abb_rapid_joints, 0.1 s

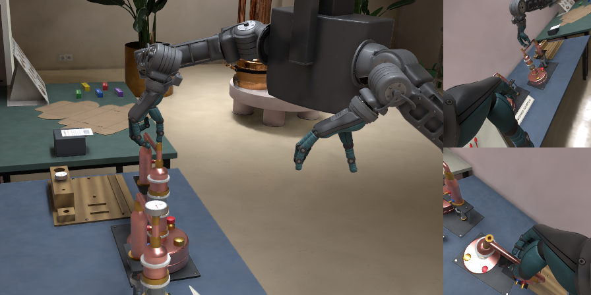R joints 64 50 -62 118 60 -102 82, 479 -195 331, -29 13 -95, 86 -40 -32, 20, tips 15 29 124, 23 64 125, 6 64 125, -10 41 63. L joints 4 57 16 131 89 -91 -18, 390 300 397, 0 0 -100, -58 82 0, 96, tips 15 12 123, 21 -106 124, 4 -106 125, -13 -107 122. Torso joints 413. Base. Camera 1390 920 851, -68 -64 -35, -70 71 5
T_ROB_R: MoveAbsJ [63.7,50.4,-61.7,117.8,59.6,-102.2,82.3], vmax, fine, tool0;
T_ROB_R: g_MoveTo 19.9;
T_ROB_R: Set_thumb [15.0,29.4,124.2];
T_ROB_R: Set_index [23.5,64.3,125.0];
T_ROB_R: Set_middle [5.8,64.3,124.9];
T_ROB_R: Set_ring [-10.0,40.7,63.1];
T_ROB_L: MoveAbsJ [4.1,57.3,16.3,131.0,88.6,-90.5,-17.8], vmax, fine, tool0;
T_ROB_L: g_MoveTo 96.0;
T_ROB_L: Set_thumb [15.1,12.0,123.1];
T_ROB_L: Set_index [21.1,-105.7,124.2];
T_ROB_L: Set_middle [4.0,-106.2,125.3];
T_ROB_L: Set_ring [-12.5,-106.9,121.5];
Set_torso [412.7];
Set_base [0.0,0.0,0.0];

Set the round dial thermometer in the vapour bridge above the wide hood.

T_ROB_R: MoveAbsJ [65.8,49.9,-60.1,117.6,61.8,-104.7,81.9], vmax, fine, tool0;
T_ROB_R: g_MoveTo 51.1;
T_ROB_R: Set_thumb [15.0,11.4,124.2];
T_ROB_R: Set_index [23.5,81.3,125.0];
T_ROB_R: Set_middle [6.8,81.3,124.9];
T_ROB_R: Set_ring [-10.0,40.5,64.9];
